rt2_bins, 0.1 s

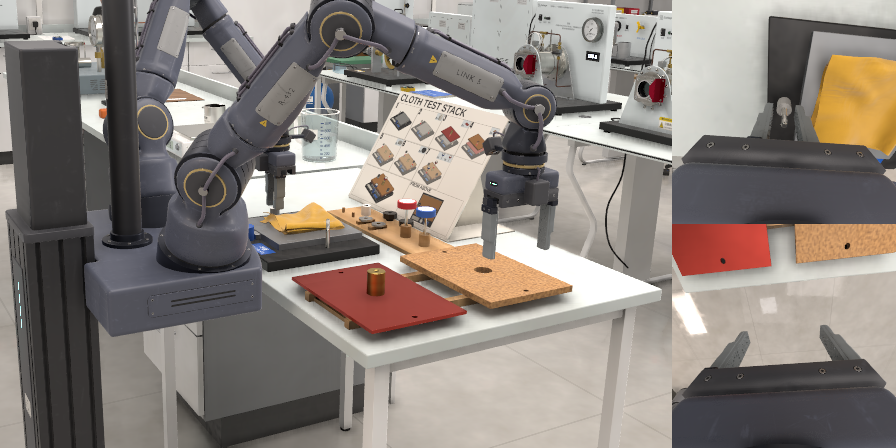R 447 -498 161, 0 0 -100, 100 0 0, 100. L 382 239 58, 0 0 -100, 0 -100 0, 30. Base. Camera -478 -1538 593, 48 83 -28, 87 -49 2

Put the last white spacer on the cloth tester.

0 128 128 128 128 128 128 23 132 127 145 128 128 128 172 128 128 128
